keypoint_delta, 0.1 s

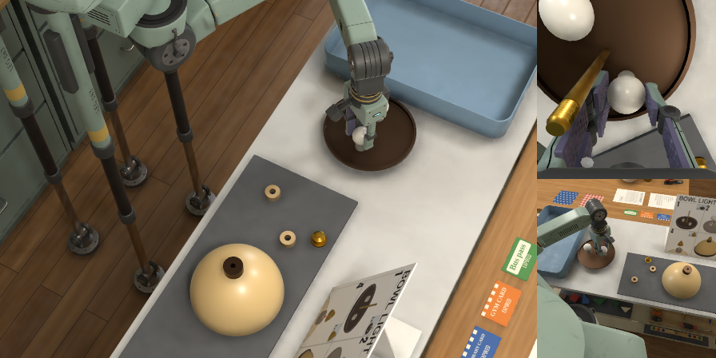R 140 1560 1046, 0 100 0, 48 0 -88, 37. Camera 2452, -3 86 52, 100 4 0

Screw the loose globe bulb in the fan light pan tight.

R500501500495500510505500490
